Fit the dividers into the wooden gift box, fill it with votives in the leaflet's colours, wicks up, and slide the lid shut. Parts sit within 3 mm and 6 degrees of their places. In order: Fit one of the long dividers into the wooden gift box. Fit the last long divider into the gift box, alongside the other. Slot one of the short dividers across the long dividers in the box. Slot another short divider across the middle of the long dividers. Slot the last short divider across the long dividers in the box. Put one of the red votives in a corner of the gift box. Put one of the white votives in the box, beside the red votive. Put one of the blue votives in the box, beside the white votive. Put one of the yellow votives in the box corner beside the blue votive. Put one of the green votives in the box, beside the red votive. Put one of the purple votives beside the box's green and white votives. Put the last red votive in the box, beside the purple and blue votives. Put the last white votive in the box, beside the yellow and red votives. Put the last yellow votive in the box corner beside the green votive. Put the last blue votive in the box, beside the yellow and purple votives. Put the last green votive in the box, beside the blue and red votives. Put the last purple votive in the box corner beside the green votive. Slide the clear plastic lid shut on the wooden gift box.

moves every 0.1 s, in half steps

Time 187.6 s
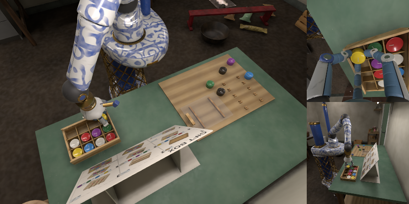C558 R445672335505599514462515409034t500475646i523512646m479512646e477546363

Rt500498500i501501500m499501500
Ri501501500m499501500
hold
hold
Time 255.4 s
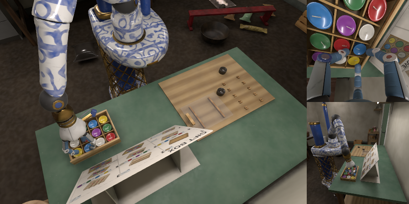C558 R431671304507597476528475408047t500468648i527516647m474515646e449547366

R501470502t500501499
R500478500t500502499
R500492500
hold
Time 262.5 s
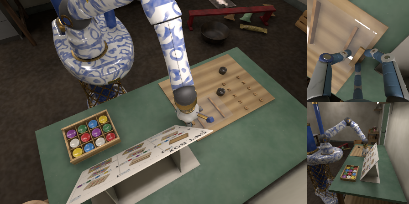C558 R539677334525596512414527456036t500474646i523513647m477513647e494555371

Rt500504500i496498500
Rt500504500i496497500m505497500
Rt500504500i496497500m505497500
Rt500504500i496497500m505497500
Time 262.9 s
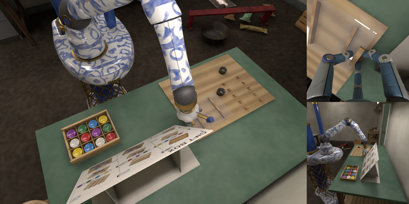C558 R539677334525596512414528456025t500479646i518511647m483510647e494554371

Rt500505500i495497500m505496499
Rt500505500i495497500m505496499
Rt500501500i495497500m505496500
Ri495496499m505496499
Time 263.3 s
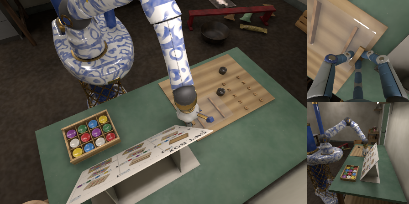C558 R539676334525596512414528456018t500481647i514509648m487509648e494554371

Rt500500499i494495499m506495499
Ri494495499m506495499
Rm506495499
Ri495496499m506495499
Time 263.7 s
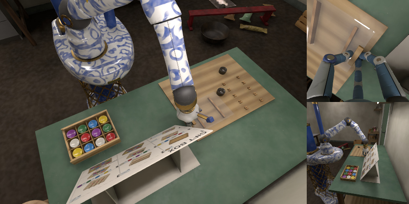C558 R539676334525596512414528456012t500478647i509506647m492506648e494554371

Rm503496499
Rt500512495i487491492m513491491
Rt500522489i477485481m524484480
Rt500529483i470481471m531480470
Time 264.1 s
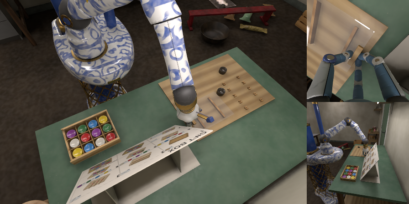C558 R539677334525596512414528456007t500479647i505504646m495504646e494554371

R500498500t500528484i471482473m529481472
R500490500
R500480500m529482473
R500470500
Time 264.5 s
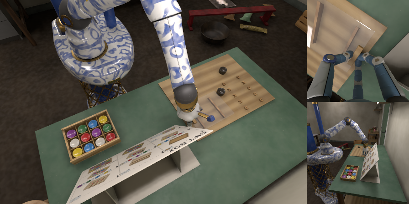C558 R539674334524596512414527456006t500479647i505504645m495504646e494553372

R500466500
R500464500
R498470501
R500480500
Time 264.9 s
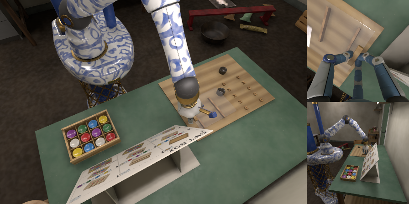C558 R539667334525596512414527456006t500479647i505504645m495504646e492549374

R500490500
R500496500
hold
R500498500
hold
R494496502
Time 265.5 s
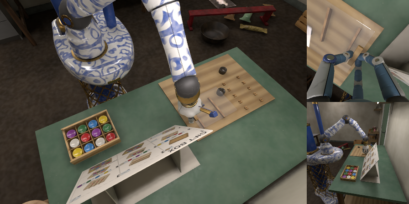C558 R539666334524596512414527456006t500479647i505504645m495504646e491548374

R487490506
R472484512501500498500
R455478519
R436474522
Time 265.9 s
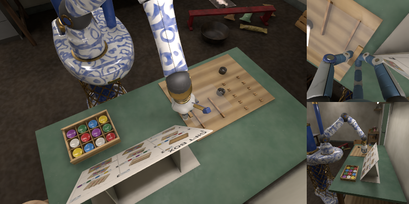C558 R532663337525596512415528456006t500479647i505504645m495504646e487543375

R417472521
R402474515
R391480505502500501500
R388486494e452470491
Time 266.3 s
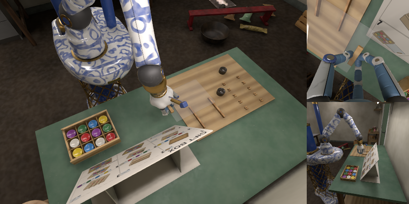C558 R511658339525596512415528456006t500479647i505504645m495504646e476533375

R387492483e456478485
R390496477
R390498470
R389500466
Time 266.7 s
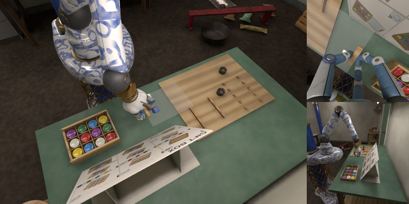C558 R487657333525596512415528456006t500479647i505504645m495504646e466529371

R391502466
R394502463
R396504460
R396504460
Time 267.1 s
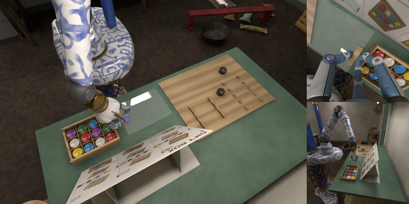C558 R465658324525596513415528456006t500479647i505504645m495504646e458529362

R396504460
R395502459e470520459
R393502459
R396502460
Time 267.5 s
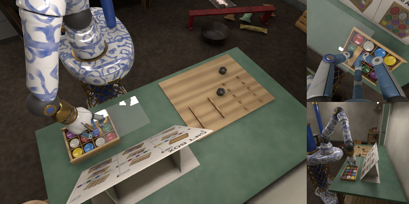C558 R442659315525596513415528456006t500479647i505504645m495504646e450533353

R396500460
R396500460
R394502463501502502500
R394502463
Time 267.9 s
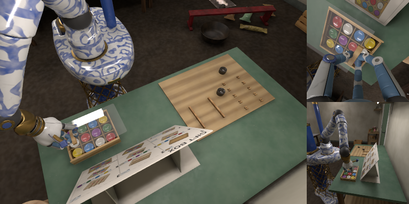C558 R420659306525596513414528457006t500479647i505504645m495504646e441539344

R398504460
R397506458500500500500
R397508456e445552459
R398510456
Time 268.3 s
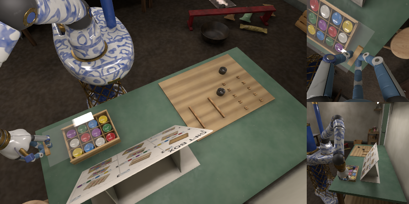C558 R398661297525596513414529457006t500479647i505504645m495504646e429549335

R400514455
R400516453
R401518451
R408518453501500502500
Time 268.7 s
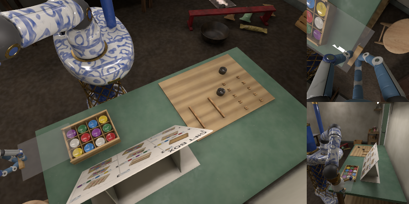C558 R376664286526596514414529457006t500479647i505504645m495504646e414563329

R415518457
R434522464498500501500
R461530478
R482530488
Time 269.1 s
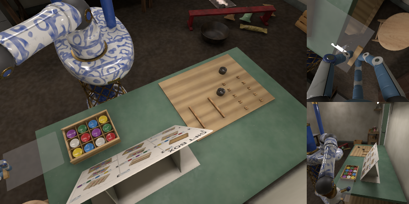C558 R364670280525596514414529457006t500479647i505504645m495504646e400579327

R494522493
R499512498
hold
hold
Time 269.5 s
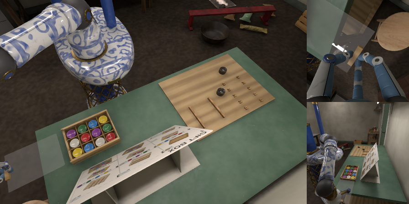C558 R364672280525596513414528457006t500479647i505504645m495504646e399581327

hold
R508498506
R516498514501500498500
R523498516
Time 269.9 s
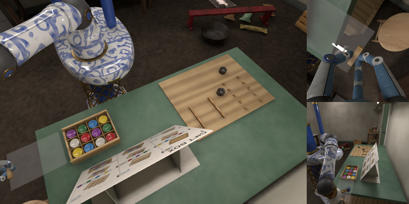C558 R366672282526596513414529457006t500479647i505504645m495504646e401579327

R522500513
R517500508
R510500506
hold
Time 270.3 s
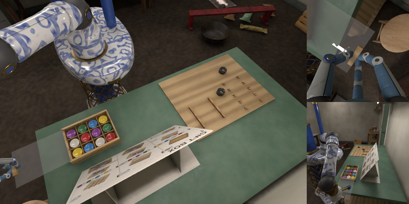C558 R369673283526596513414529457006t500479647i505504645m495504646e404576327

hold
hold
R500500500t500523488i477486481m523485480
R500502500t500517492i483489487m518488486
R500502500t500514494i487492491m514491490
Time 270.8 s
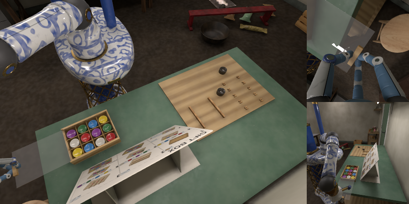C558 R369673283526596514414529457006t500479647i505504646m495504646e404576327

R500502500t500512495i490493493m511492492
Rt500510496i492494495m509494494
Rt500509497i493495496m507494495
R502500501t500508497i494496497m506495496
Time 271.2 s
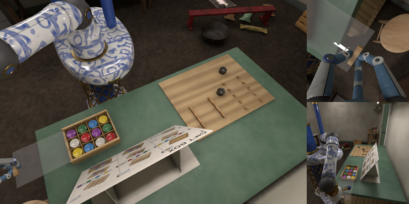C558 R369673283526596514415529457008t500478647i506504646m495504646e404576327

Rt500508497i495496497
R505500503t500507497m505496497
R507500504i496497497
R512498507e518492497
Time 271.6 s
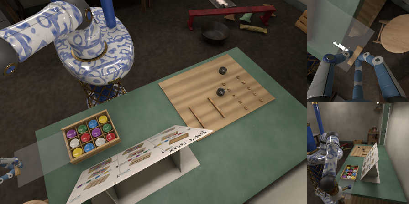C558 R371674284526596514415529457009t500478647i506505646m494505646e405575327

R515498508i496497498
R515500508i496497498m504496498
R512500507t500506498
R507498504
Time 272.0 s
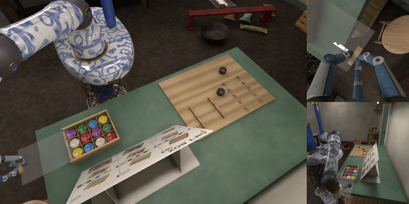C558 R373673285526596514415529457009t500478647i506505646m494505647e408573326

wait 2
Ri497497498
R502500501
R514500505
R528500511
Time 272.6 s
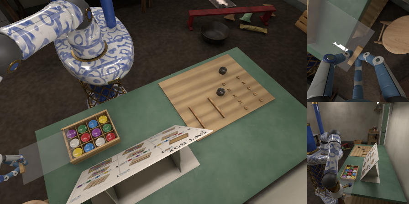C558 R375674286526596514415529457009t500478648i507505646m494505647e409572326

R546498523
R560498531
R570498535500500500500
R575500537
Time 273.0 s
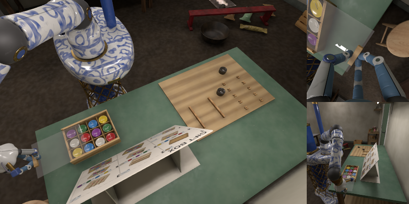C558 R387673292526596513414529457009t500478648i507505646m494505647e418563328

R577500539
R575500537
R569500533
R560500529499500498500
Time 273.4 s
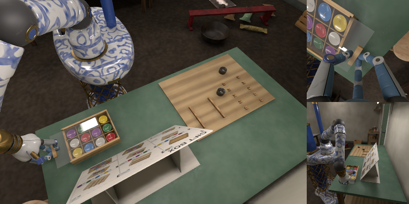C558 R402673300525596513414529457009t500478648i507505646m494505647e428555331

R548502524
R538502518e527490507
R526502511e521496502
R516502506e511498501
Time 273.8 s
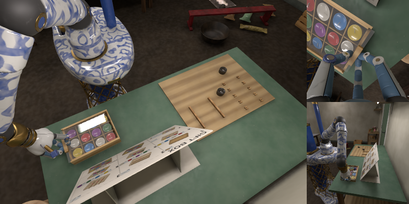C558 R410673305526596513415529457009t500478648i507505646m494505647e433551334

R507502502
hold
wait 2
R500500500
hold
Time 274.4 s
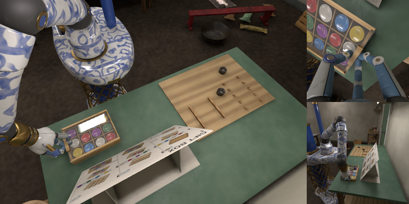C558 R411673305526596513415529457009t500478648i507505646m494505647e433551334

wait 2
Rm503497498
Rt500503498i503501499m497500499
Rt500500499i510505500m489505500
Rt500498499i513507501m485507500
Ri513507501m485507500
Rm491504500
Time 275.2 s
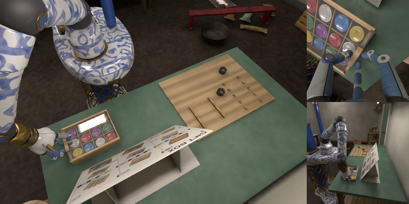C558 R411673305526596513415529457027t500476647i518511647m482511646e433551334

Ri503501500m497502500
hold
R502498501
R507494502
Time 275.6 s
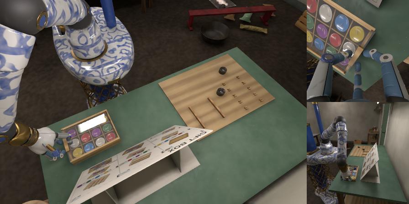C558 R412673305526596513415529457032t500476647i521512647m479512646e433551334

R509492504
R509496504
R509498504
R507498504
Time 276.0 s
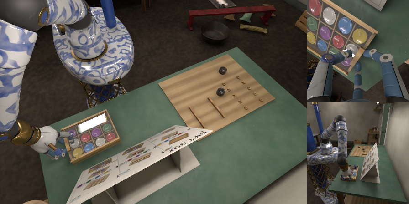C558 R413672306526596513415529457032t500476647i521513647m479513646e434550335

hold
R501494502m500498500
R498484499
R493466496
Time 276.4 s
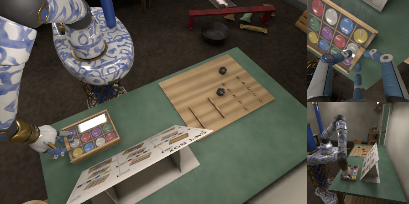C558 R413670306526596513415529457032t500476647i521512647m479512647e435548336

R488448493
R484434494
R481426493
R483428492
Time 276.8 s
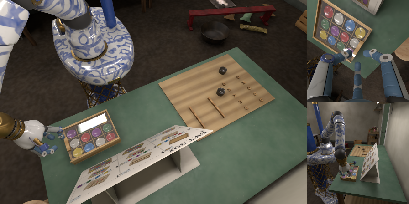C558 R410655304526596512415529457032t500476647i521512647m479512646e434542341

R486438494
R491456496
R496474499
hold
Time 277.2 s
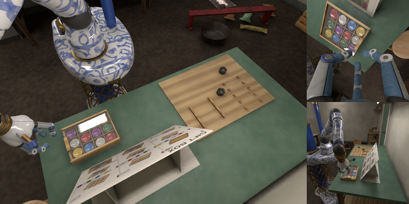C558 R408647303526596513415529457032t500476647i521512647m479511646e434537345

R499498498
hold
R500500500
hold
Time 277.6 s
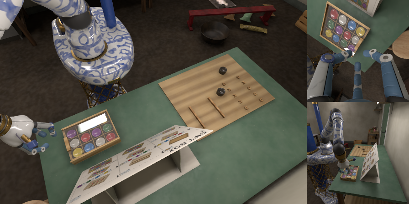C558 R408647303526596513415529457032t500476647i521512647m479511646e434537345

hold
hold
hold
hold
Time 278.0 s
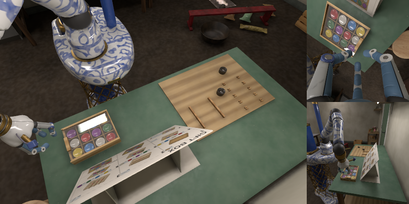C558 R408647303526596513415529457032t500476647i521512647m479511646e434537345

hold
hold
hold
hold
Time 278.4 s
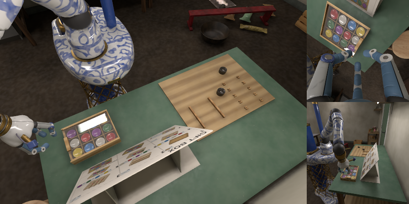C558 R408647303526596513415529457032t500476647i521512647m479511646e434537345

done
